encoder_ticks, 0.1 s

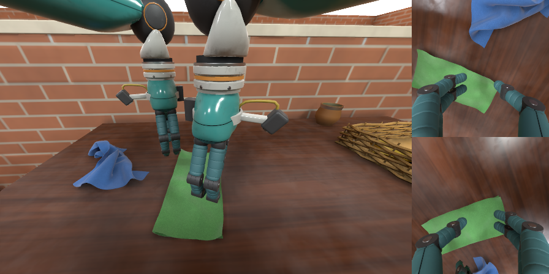R joints 92 36 -84 107 85 -78 -70, 377 -15 84, 1 0 -100, -94 34 -1, 48, tips 0 -33 146, 12 32 147, -12 32 147. L joints 91 42 -83 87 90 -78 -98, 492 90 85, -1 0 -100, 95 31 -1, 48, tips 0 33 145, 12 -32 147, -12 -32 147. Torso joints 479. Base. Head 0 29. Camera 199 0 261, 88 0 -48, 0 -100 0
3097,2462,1093,3270,3013,1155,1256,48,0,-33,146,12,32,147,-12,32,147,3080,2524,1103,3040,3076,1158,936,48,0,33,145,12,-32,147,-12,-32,147,479,0,0,2048,2048,2374

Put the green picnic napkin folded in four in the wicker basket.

3094,2473,1093,3241,3020,1159,1136,49,0,-33,146,12,33,147,-12,33,147,3076,2529,1104,3077,3071,1155,876,49,0,33,145,12,-32,147,-12,-32,147,479,0,0,2048,2048,2374
